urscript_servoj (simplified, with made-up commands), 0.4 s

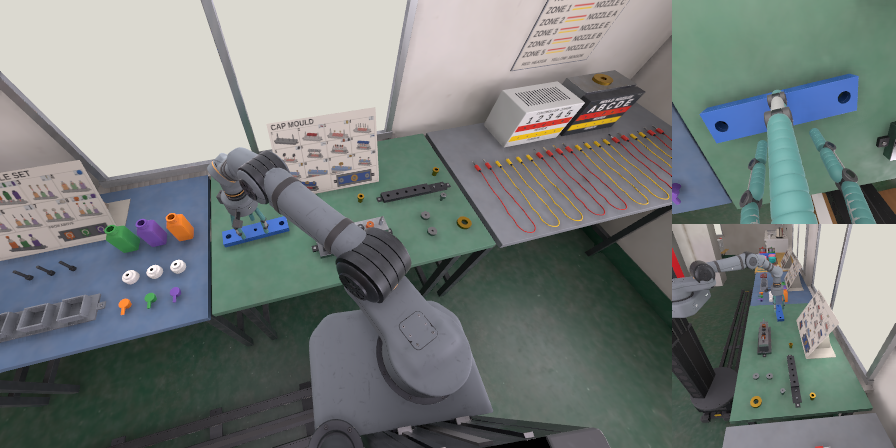R joints -25 -15 80 49 -16 61 -15, 575 388 55, 0 0 -100, 64 -77 0, 79. Torso joints 872. Base. Head -8 57. Camera 10 160 893, 54 -7 -84, -13 -99 0
servoj([-0.4444, -0.2648, 1.3895, 0.8467, -0.2875, 1.0659, -0.2697])
rq_move(97)
set_torso([0.872])
set_base([0.000, 0.000, 0.0000])
set_head([-0.1333, 0.9919])

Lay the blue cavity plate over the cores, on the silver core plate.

servoj([-0.4447, -0.2638, 1.4005, 0.8426, -0.2848, 1.0567, -0.2671])
rq_move(52)
